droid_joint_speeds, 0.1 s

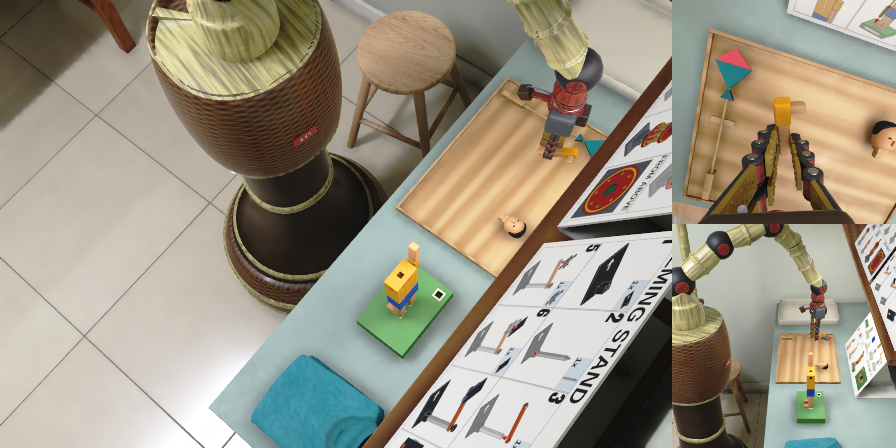R joints -39 56 10 85 -1 32 7, 530 400 93, -3 -3 -100, 54 -84 1, 14. Torso joints 381. Base. Camera 1010 -303 1541, -39 16 -91, 59 80 -12

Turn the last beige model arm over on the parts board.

[0.00, -0.36, 0.32, 0.56, -0.20, -1.26, -0.42, 0.94, 0.000, 0.000, 0.000, 0.00]
